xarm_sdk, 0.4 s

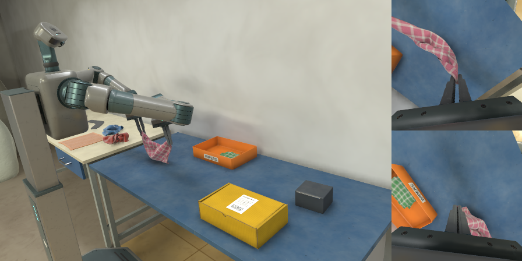R 553 -136 165, 16 0 -99, -76 64 -12, 2. L 554 163 165, 15 0 -99, -78 62 -12, 10. Base. Camera -361 -1502 751, 60 74 -31, 75 -66 -11
right.set_servo_cartesian([553.2, -136.0, 165.5, -172.8, 5.7, -129.6])
right.set_gripper_position(14)
left.set_servo_cartesian([553.5, 162.8, 164.9, -173.0, 5.3, -127.8])
left.set_gripper_position(65)
base.move(0.0, 0.0, 0.0)

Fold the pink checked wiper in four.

right.set_servo_cartesian([499.8, -136.6, 117.8, -173.7, 5.3, -129.7])
right.set_gripper_position(28)
left.set_servo_cartesian([499.9, 164.2, 117.1, -173.5, 4.8, -127.8])
left.set_gripper_position(34)
base.move(0.0, -0.2, 0.0)
